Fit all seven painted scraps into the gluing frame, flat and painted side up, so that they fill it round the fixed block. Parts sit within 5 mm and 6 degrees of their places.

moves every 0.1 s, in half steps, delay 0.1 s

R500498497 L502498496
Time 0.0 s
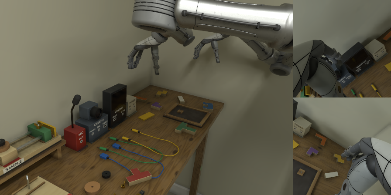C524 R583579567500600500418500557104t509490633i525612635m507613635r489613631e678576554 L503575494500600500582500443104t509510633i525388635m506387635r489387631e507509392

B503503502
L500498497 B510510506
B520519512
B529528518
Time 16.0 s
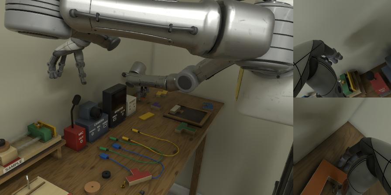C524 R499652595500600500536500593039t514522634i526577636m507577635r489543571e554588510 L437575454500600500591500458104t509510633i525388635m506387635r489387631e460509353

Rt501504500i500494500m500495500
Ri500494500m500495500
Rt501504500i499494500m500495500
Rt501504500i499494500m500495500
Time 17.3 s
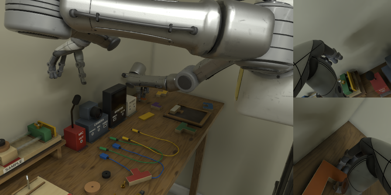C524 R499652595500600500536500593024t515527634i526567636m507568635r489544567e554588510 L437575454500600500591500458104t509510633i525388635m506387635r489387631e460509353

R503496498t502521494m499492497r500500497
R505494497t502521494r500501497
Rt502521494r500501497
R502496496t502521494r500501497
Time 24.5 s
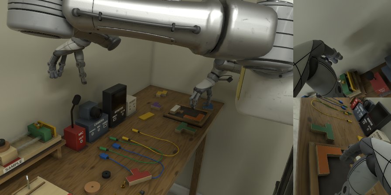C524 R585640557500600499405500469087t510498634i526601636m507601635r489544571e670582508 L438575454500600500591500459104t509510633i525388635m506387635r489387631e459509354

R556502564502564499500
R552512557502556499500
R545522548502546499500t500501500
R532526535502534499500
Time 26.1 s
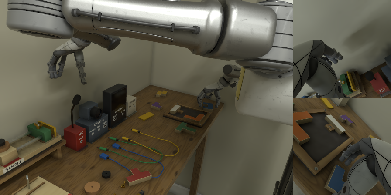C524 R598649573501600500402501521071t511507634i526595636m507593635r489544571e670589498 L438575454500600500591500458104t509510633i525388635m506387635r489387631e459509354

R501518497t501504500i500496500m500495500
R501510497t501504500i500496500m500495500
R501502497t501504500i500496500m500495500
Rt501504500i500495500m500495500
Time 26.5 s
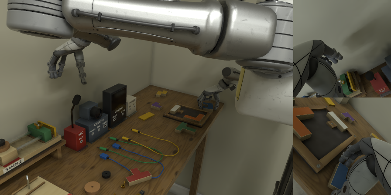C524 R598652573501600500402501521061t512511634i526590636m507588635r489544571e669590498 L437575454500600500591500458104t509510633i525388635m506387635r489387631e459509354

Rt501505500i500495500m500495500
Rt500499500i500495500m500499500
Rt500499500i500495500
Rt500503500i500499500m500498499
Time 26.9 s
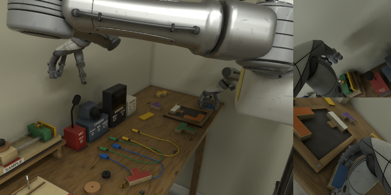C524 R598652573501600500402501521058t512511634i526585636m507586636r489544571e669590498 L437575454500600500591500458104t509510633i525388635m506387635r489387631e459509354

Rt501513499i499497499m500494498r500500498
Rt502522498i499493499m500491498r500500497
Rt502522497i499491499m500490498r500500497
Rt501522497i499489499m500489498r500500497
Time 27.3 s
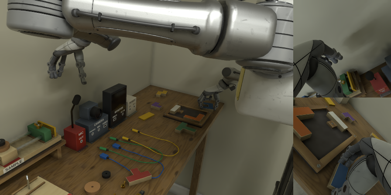C524 R598652573501600500402501521054t513514634i526585635m507585635r489544568e669590498 L438575454500600500591500458104t509510633i525388635m506387635r489387631e459509354

Rt501521497m499488498r500500497
Rt501521497r500500497
Rt501521497r500501497
R499498498t501521497r500501497
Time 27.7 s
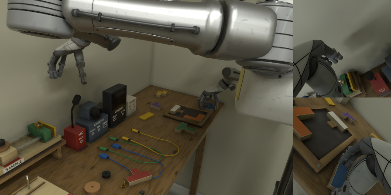C524 R598652573501600500402501521054t513514634i525584636m506584635r489544565e669590498 L437575454500600500591500458104t509510633i525388635m506387635r489387631e459509354

Rt501522496r500501497
Rt501522496r500501497
Rt501522496
Rt501522497m500489497r500501499
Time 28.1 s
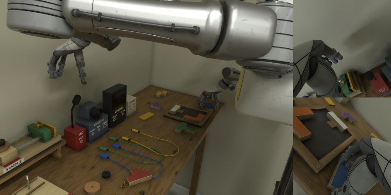C524 R598652573501600500402501521054t513514634i525584636m506584635r489545561e669590498 L437575454500600500591500459104t509510633i525388635m506387635r489387631e459509354

R502494496t501522497r500501499
R502486496t501522497
R501472497501502502500t501522497
R498454497501504502500t501522497
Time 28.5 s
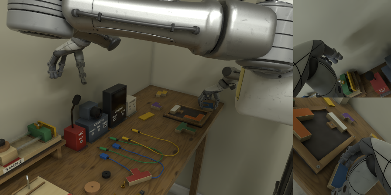C524 R598650573500600500402500522054t513514634i525584636m507584635r489546560e670589498 L438575454500600500591500458104t509510633i525388635m506387635r489387631e459509354

R488450491500518500500t501522497
R470458481499544498500t501522497e478536459
R456472473500564500500t501522497e450568434
R451482468501570502500t500522497e426582425
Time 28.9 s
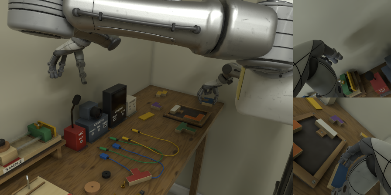C524 R592641570500600499413501548054t513514634i525584636m507584635r489546560e666595490 L438575454500600500591500459104t509510633i525388635m506387635r489387631e459509354

R448492468502570499500t500522497e404584424
R449496469502570499500t500522497
R450498471500570500500t500522497
R451500468500572500500t500522497e396546454
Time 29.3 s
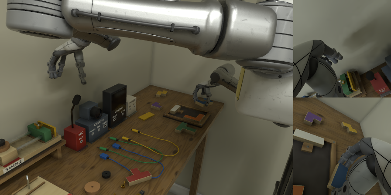C524 R582640564499600499449500586054t513514634i525584636m507584635r489546560e644611474 L437575454500600500591500459104t509510633i525388635m506387635r489387631e459509354

R450500467501570497500t500522497e425528479
R449500469501570497500t500522497e438518502
R449502469499570498500t500522497e437514516
R450502471499570498500t500522497e437510528
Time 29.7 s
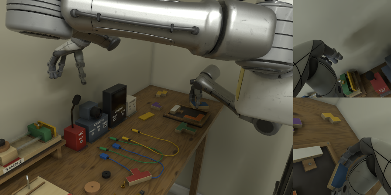C524 R571640558499600499499501600054t513514634i525584636m507584635r489546560e630616472 L437575453500600500591500459104t509510633i525388635m506387635r489387631e459509354

R454506474501566497500t500522497e438506532
R461512477501558497500t500522497e430508518
R468512482499544498500t500522497e429508502
R476510484500530500500t500522497
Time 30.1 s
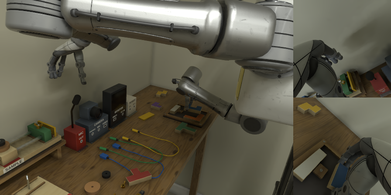C524 R562643553500600500541500591054t513514634i525584636m507584635r489546560e617618475 L437575454500600500591500458104t509510633i525388635m506387635r489387631e459509354

R487506489500518500500t500522497
R497506495t500522497i500490499
R502504499t500522497
Rt500522497
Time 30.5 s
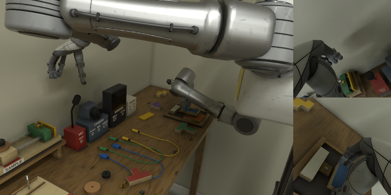C524 R561644552500600500548500588054t513514634i526584636m507584635r489546560e613618474 L437575453500600500591500458104t509510633i525388635m506387635r489387631e459509354

Rt500522497
Rt500522497
Rt500522497
R500498500t500522497
R501500502500502500500t500522497
R501502502t500522497
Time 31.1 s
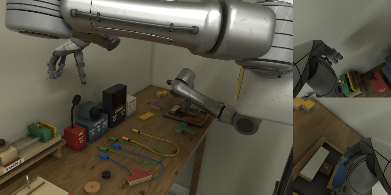C524 R560644552500600500548500588054t513514634i526584636m507584635r489546560e612618474 L437575453500600500591500459104t509510633i525388635m506387635r489387631e459509354

R502506499t500522497
R502510499t500522497
R503510498t500522497
R502508496t500522497
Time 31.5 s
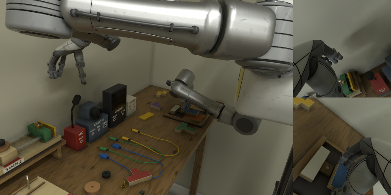C524 R560646553500600500549500587054t513514634i526584636m507584635r489546560e613618474 L437575454500600500591500458104t509510633i525388635m506387635r489387631e459509354

R502508496t500522497
R502508496t500522497
R502508499t500522497
R499506498t500522497
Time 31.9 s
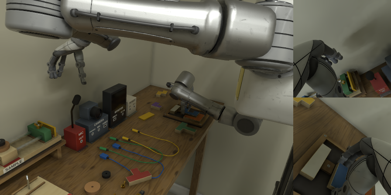C524 R561649552500600500549500587054t513514634i526584636m507584635r489546560e613618473 L437575453500600500591500458104t509510633i525388635m506387635r489387631e459509354

R499504498t500522497
Rt500522497
Rt500522497
Rt500522497
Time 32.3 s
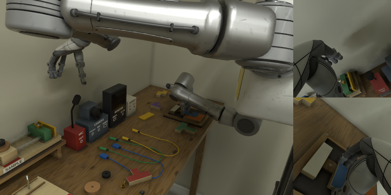C524 R560650552500600500549500587054t513514634i526584636m507584635r489546560e613618473 L437575453500600500591500458104t509510633i525388635m506387635r489387631e459509354

Rt500522497
Rt500522497
Rt500522497
R503498498t500522497
Rt500522497
R502500499t500522497
Rt500522497
R502498499t500522497
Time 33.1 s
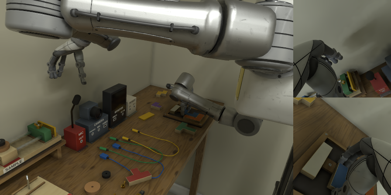C524 R561650552500600500549500587054t513514634i526584636m507584635r489546560e613618472 L437575453500600500591500458104t509510633i525388635m506387635r489387631e459509354

Rt500518498i499492499m500491498
Rt500507500i500497500m500497500
Rt500499500i500501500m500501500
hold
Ri500501500m500501500
Rt500499500i500501500m500501500
Rt500498500i500503500m500503500
R502490499t499494500i500507500m500507500r500499503
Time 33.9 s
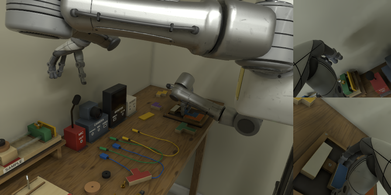C524 R561650552500600500549500587059t512511634i526586636m507586636r489546560e613618472 L437575453500600500591500458104t509510633i525388635m506387635r489387631e459509354

R500480500t499493500i500510500m500509500r500499506
R493464504t499491500i499511500m500511500r500499507
R483452510t499492500i499510500m500510500r500499506e474498531
R457460525t499496500r500499505e451494547
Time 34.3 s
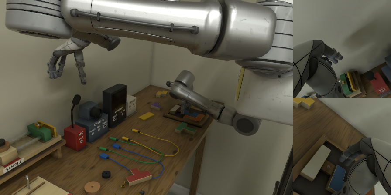C524 R559644553500600500549500587078t511503634i526597636m507597636r489545566e610618475 L437575453500600500591500459104t509510633i525388635m506387635r489387631e459509354

R428478543r500499504e425488558
R412492552e414482560
R411496555500502500500e416478559
R413496554e417472556
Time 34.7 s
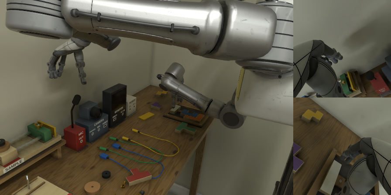C524 R544641562500600499549501587085t510500634i525602636m507602636r489544571e594614488 L437575454500600500591500459104t509510633i525388635m506387635r489387631e459509354

R416498550e421468551
R426508544
R441520535
R459522524
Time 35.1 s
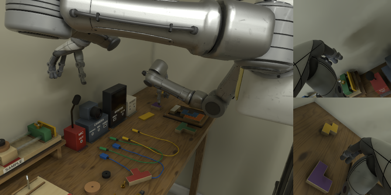C524 R526642573500600499550501587085t510500634i525602636m507602636r489544571e580608497 L437575454500600500591500458104t509510633i525388635m506387635r489387631e459509353

R473518514
R487510505
hold
R503500498
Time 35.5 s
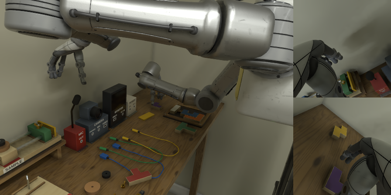C524 R521646576500600499549501587085t510500634i525602636m507602636r489544571e576606498 L437575454500600500591500459104t509510633i525388635m506387635r489387631e459509353

R503500498
Rm500499500
R501502497500502500500t501504500i500497500m500496500
R501506497
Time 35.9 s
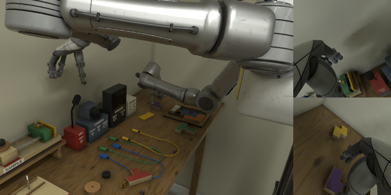C524 R521646576500600499550501587085t510500634i525602636m507602636r489544571e576607498 L437575453500600500591500459104t509510633i525388635m506387635r489387631e460509353

R503508498m500496500
R503510498t501504500i500497500m500495500
R503516498t501504500m500495500
R502520499i500497500m500495500
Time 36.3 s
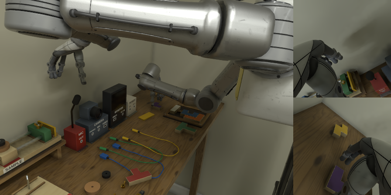C524 R521648576500600499550501587075t511506634i525598636m507596636r489544571e577607498 L437575454500600500591500458104t509510633i525388635m506387635r489387631e459509353

R502518499t501504500i500497500m500495500
R501510497t501504500m500495500
R501504497t501504500i500497500m500495500
Rt501504500i500497500m500494500
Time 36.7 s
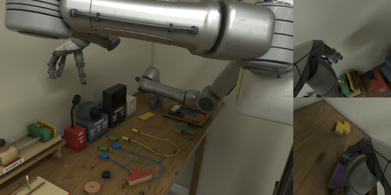C524 R521652576500600499550501587066t512510634i525595636m507590636r489544571e577607497 L437575454500600500591500458104t509510633i525388635m506387635r489387631e459509353

Rt501504500m500494500
Rt501504500i500497499m500494499
Rt500499500i500497499m500500499
Ri500496500
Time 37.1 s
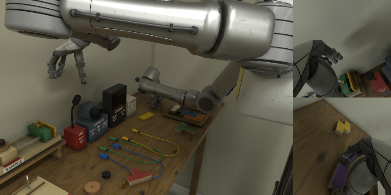C524 R521652576500600499550501587059t512512634i525591635m507585636r489544571e577607497 L437575454500600500591500458104t509510633i525388635m506387635r489387631e459509353

Ri500495500
Ri500495500
Ri500495500
Ri500495500
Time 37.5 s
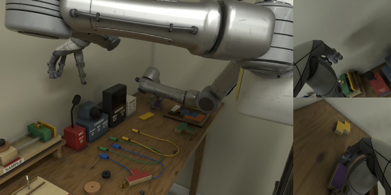C524 R521652576500600499550501587059t512511634i525586635m507586635r489544571e577607497 L437575454500600500591500458104t509510633i525388635m506387635r489387631e459509353

Rt500501500i501500500
Rt501509500i500498500m500497500r500500499
Rt501517498i499495499m499493499r500500497
Rt501522497i499490499m499491498
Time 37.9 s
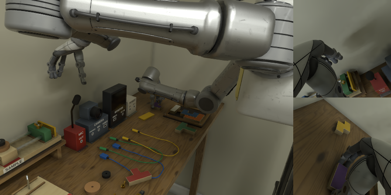C524 R521652576500600499550501587056t512513634i526585635m507585635r489544571e577607497 L437575454500600500591500458104t509510633i525388635m506387635r489387631e459509353

Rt501520498m499491498r500500497
Rt501520497i499487498m500488497r500500497
Rt501520497m500489498r500500497
Rt501521497r500500497
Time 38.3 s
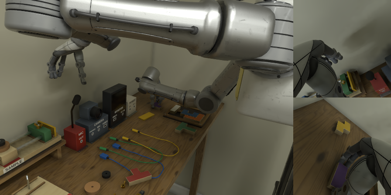C524 R521652576500600499550501587054t513514634i526584635m507585635r489544566e577607497 L437575454500600500591500458104t509510633i525388635m506387635r489387631e459509353

Rt501521497r500501497
Rt501521497r500501497
R502490499t501521497r500501497
R502480499t501521497
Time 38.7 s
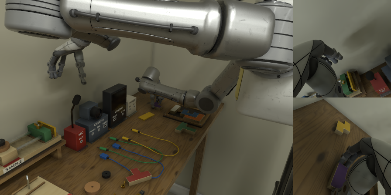C524 R521652576500600499550501587054t513514634i526584635m507584635r489545563e577607497 L437575454500600500591500458104t509510633i525388635m506387635r489387631e459509353

R503464498t501521497r500501498
R509450495500494500500t501521497
R538448485500472500500t501521497r500501499e553518499
R570454473500450500500t501521497e608532490
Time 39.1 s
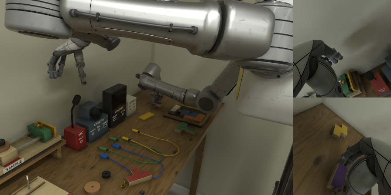C524 R522644576500600499546501589054t513514634i526584635m507584635r489546560e582609497 L437575454500600500591500458104t509510633i525388635m506387635r489387631e459509353

R593472464500436500500t501521497e643534483
R599488463500430500500t501521497
R599498463500428500500t500521497
R595500465498428501500t500521497
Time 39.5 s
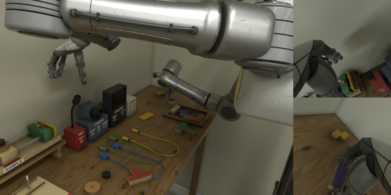C524 R541639569500600500500500600054t513514634i526584635m507584635r489546560e615614493 L438575453500600500591500458104t509510633i525388635m506387635r489387631e460509353

R594500463498428501500t500521497e671470494
R596498462498428501500t500521497i499489499e675450501
R599498463498428501500t500521497e671430506
R598500461498430501500t500521497e662412511
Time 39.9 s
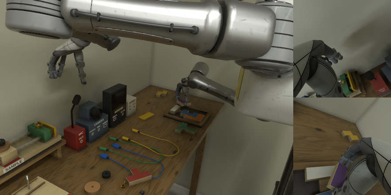C524 R561639561501600500449500586054t513514634i526584635m507584635r489546560e651604492 L437575454500600500591500458104t509510633i525388635m506387635r489387631e459509354

R588506464498436501500t500521497
R573514471498446501500t500521497
R554518477498460501500t500521497
R538520485498474501500t500521497
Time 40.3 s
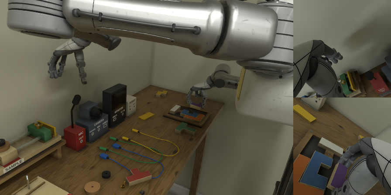C524 R579641554501600500417500556054t513514634i526584636m507584635r489546560e675586495 L438575454500600500591500459104t509510633i525388635m506387635r489387631e459509354

R520514491498486501500t500521497
R509508495t500521497
Rt500521497
Rt500521497
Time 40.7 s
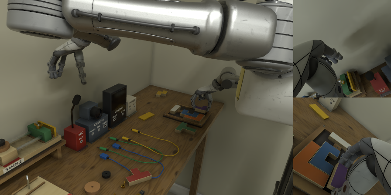C524 R582644553500600500412501548054t513514634i526584636m507584635r489546560e678582495 L437575454500600500591500458104t509510633i525388635m506387635r489387631e459509354

Rt500521497
Rt500521497
Rt500521497
R500500500t500521497
R501504502500502500500t500521497
R500506500t500521497
